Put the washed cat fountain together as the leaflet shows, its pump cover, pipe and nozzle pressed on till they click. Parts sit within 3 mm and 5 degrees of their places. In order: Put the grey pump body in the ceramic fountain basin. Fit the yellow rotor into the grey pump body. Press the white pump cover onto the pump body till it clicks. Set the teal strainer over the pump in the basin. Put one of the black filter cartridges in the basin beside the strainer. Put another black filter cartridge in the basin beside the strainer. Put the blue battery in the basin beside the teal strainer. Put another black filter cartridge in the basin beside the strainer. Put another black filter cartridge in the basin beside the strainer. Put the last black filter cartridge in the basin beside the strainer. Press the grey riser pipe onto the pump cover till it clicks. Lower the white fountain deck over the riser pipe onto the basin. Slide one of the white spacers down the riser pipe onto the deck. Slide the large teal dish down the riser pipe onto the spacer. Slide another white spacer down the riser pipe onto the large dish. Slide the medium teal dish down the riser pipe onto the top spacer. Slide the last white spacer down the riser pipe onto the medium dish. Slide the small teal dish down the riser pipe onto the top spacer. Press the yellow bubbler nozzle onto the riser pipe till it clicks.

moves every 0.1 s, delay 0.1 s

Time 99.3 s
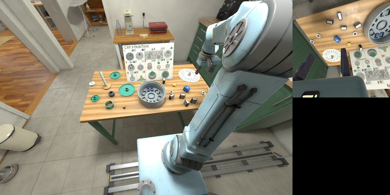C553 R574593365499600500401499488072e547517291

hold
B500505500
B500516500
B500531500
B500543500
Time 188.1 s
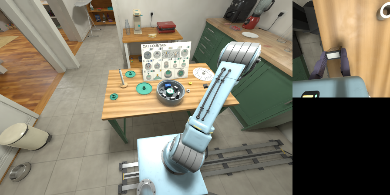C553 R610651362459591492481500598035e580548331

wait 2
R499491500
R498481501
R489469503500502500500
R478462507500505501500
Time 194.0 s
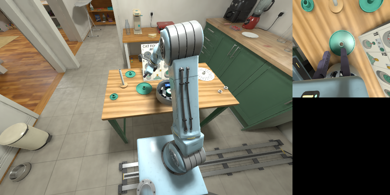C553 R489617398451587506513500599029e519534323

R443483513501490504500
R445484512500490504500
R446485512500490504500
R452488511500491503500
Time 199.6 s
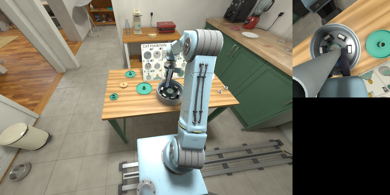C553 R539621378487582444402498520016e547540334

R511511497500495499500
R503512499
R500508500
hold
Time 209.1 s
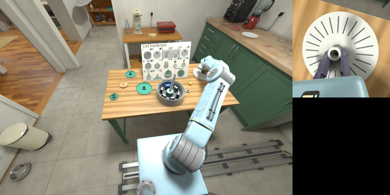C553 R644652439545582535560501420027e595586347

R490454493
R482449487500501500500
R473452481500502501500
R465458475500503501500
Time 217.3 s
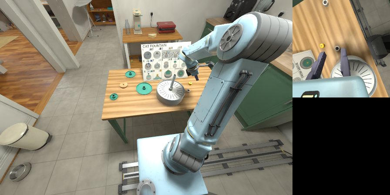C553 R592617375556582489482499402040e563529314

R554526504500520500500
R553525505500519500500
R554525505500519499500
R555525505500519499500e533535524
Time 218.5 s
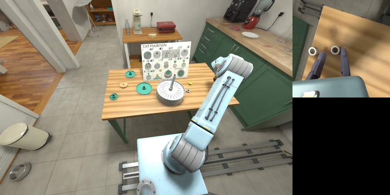C553 R650649380534582455420499440040e595570339

R500507501
hold
hold
hold
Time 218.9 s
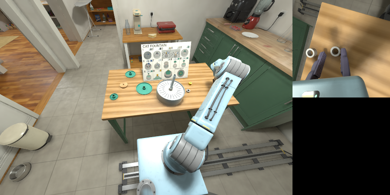C553 R650651380534582454420500440040e595571340

hold
R501507500500500501500
R503513500
R503515500
R502512500
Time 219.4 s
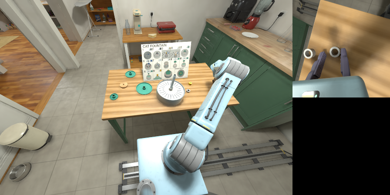C553 R651655380533582454420499440040e596574341

R501507501
hold
hold
R500500500
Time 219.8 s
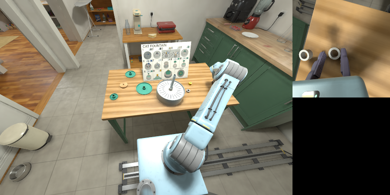C553 R651657380533582454420499440040e597575341

R500500500500500500479
hold
hold
hold
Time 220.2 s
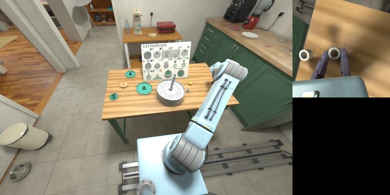C553 R651657380533582454420499440027e597575341

hold
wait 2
R500500500500500500490
hold
hold
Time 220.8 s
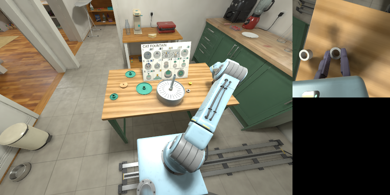C553 R651657380533582454420499440026e597575341

hold
hold
R498493500
R494485499
R480477498
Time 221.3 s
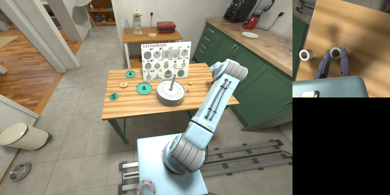C553 R650655380533582454420499440026e596573341

R466472497
R455469497e478464490
R449470496
R445471496
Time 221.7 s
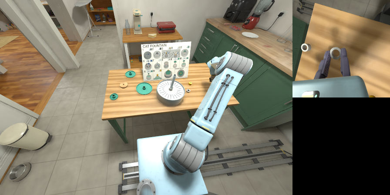C553 R635643379534582455420500440026e586557337

R443471496
R443472496
R442472496
R443472496e473477487
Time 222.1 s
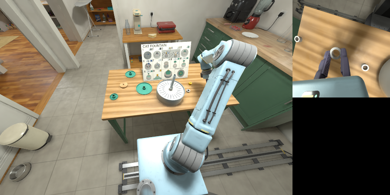C553 R607628377534582455420500440026e572544332

R444472496e475479487
R443471496
R442472496
R443473496
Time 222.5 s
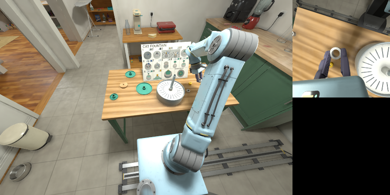C553 R585617376534582454420499440026e560536326

R444472497
R444473497
R447475496
R452479497
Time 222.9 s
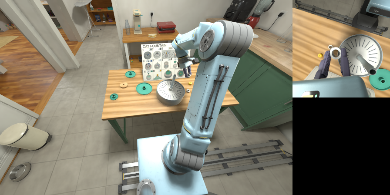C553 R557604374534582454420499440026e549531321

R460485497
R471492498
R481499499e498501501
R490506500
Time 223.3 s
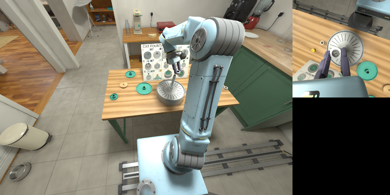C553 R544599373534582454420499440026e545530321

R498510500
R500508500
hold
hold
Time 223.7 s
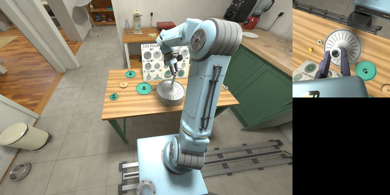C553 R543602373534582454420499440026e545531322

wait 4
R501501501
R502501503
R502502503
R501502501
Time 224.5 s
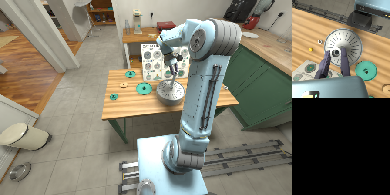C553 R544603374534582454420499440026e545531323

R500503500
R500505500
R500506500
R500505500
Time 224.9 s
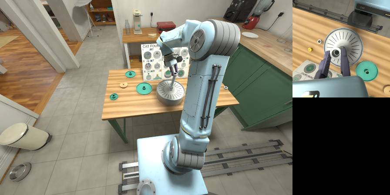C553 R544605374534582454420499440026e545532324

hold
hold
hold
R500509500
R500519500
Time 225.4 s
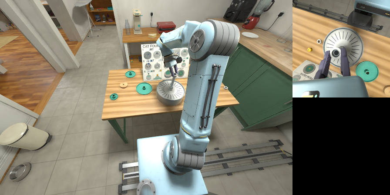C553 R544606374534582454420499440026e545532324

R500529500
R500534500
R500537500
R500536500
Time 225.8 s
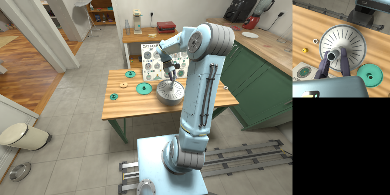C553 R544619374534582453420499440026e546537330

R500531500
R500525499
R500518500501500500500
R500511500
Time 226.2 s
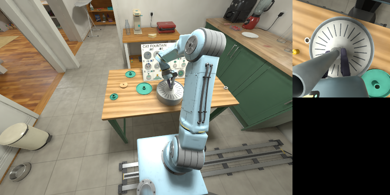C553 R544632374534582453420499440026e547541335

R500505500
hold
hold
R500501500500500500510
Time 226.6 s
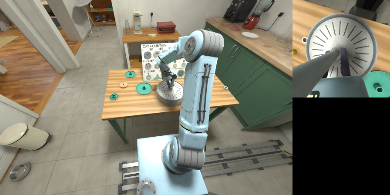C553 R544634374534582454420499440026e547541336

hold
hold
hold
hold
hold
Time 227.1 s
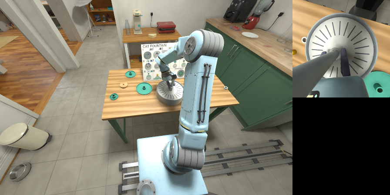C553 R544634374534582454420499440036e547541336

R497493503
R493486506
R488477511
R483473516500501500504
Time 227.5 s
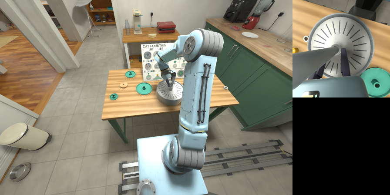C553 R540626378534582454420499440036e545541335

R470480519500503500500
R457495518500505500500e483517517
R448511517500507500500
R444521514500509500500
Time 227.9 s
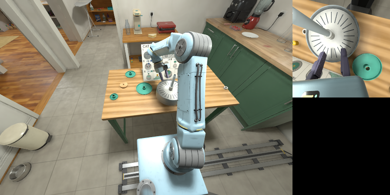C553 R520626385529582451415499448040e537547341

R443527511499509500500
R445530510500509501500
R451530509500508501500
R457527508500507500500
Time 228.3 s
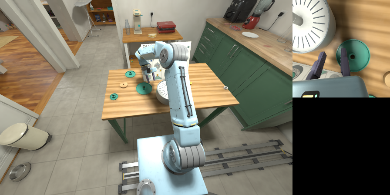C553 R498638389523582447409499459040e525561351

R468524506500506500500
R479521504
R491518502500502501500
R498514500
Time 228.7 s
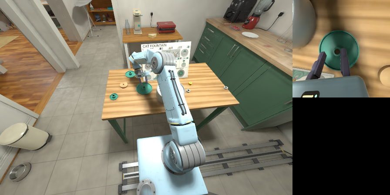C553 R490646391521581446407499463040e518570355

R500507500
hold
hold
R501500500
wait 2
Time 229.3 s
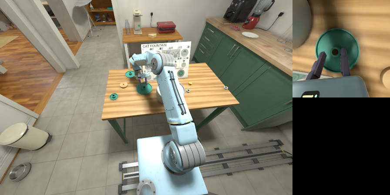C553 R490648391520582446407498463040e518571355

hold
R502508500
R503515501501499499500
R503517501
R502515501
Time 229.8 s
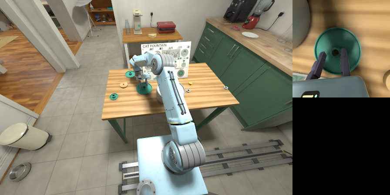C553 R491652391521582447407499463040e518573356

R501509501
hold
hold
hold
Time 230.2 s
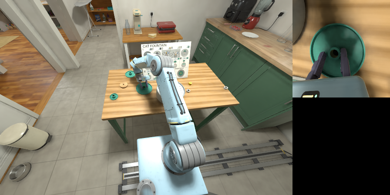C553 R491656391521582447407500463040e518575357

R500500500500500500479
hold
hold
hold
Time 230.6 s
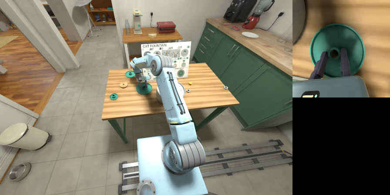C553 R491656391521582447407500463027e518574357

hold
hold
hold
R500500500500500500490
hold
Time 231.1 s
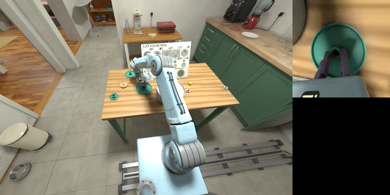C553 R491656391521582447407499463026e518574357

hold
hold
hold
R500491500
R500479500
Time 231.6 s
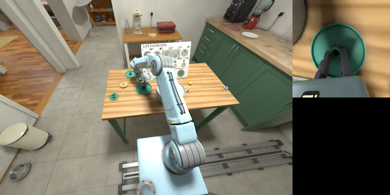C553 R491654391521582447407499463026e518574356

R500463500e504482492
R500451500
R500444500
R500441499
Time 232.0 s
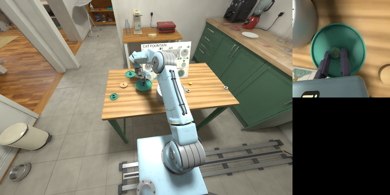C553 R491638391521582447407499462026e519564352

R504442498
R509443496
R521447492
R535455488
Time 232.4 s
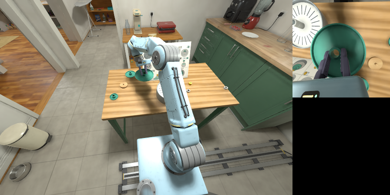C553 R494612390521582447407499462026e521553344

R548466484499501500500
R554477481e534469476
R558486480
R560492480
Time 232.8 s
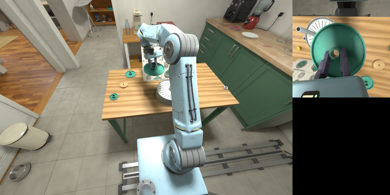C553 R519598382520582447407499463026e535539333

R554496481
R547498484
R535502488
R524507492
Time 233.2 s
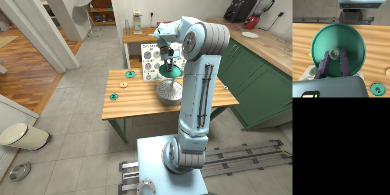C553 R537597375520582447407499463026e543532324

R511511497
R503512499
R500508500
hold
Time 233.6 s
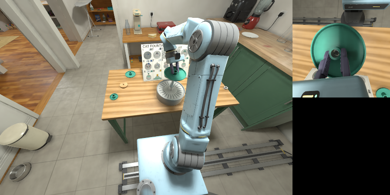C553 R542602374521582447407499463026e545532324

hold
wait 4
R501500501
R502501503
R502501503
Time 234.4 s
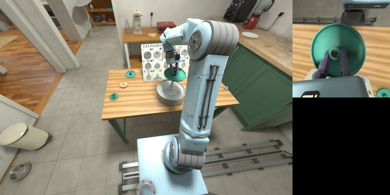C553 R542602374521582447407499463026e545533325

R502501502
R501501501
R501502501
R500504501
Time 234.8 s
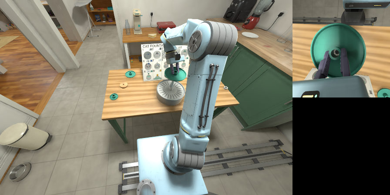C553 R543602375521582447407499463026e545533325

R500505500
R500505500
R500504500
R500503500
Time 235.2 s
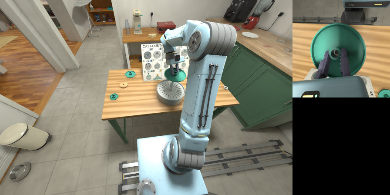C553 R543604375521582447407499463026e545534326

hold
hold
hold
R500507500
R500516500
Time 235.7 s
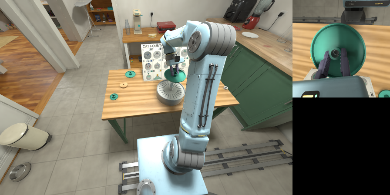C553 R543605375521582447407499463026e545534327

R500525500
R500531500
R500534500
R500532500e506511513
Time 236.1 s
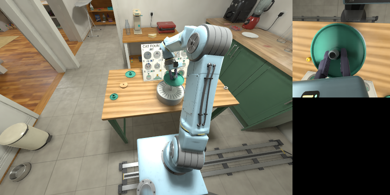C553 R543617375521582447407499463026e546537331

R499527499
R500521500
R500514500
R500509500
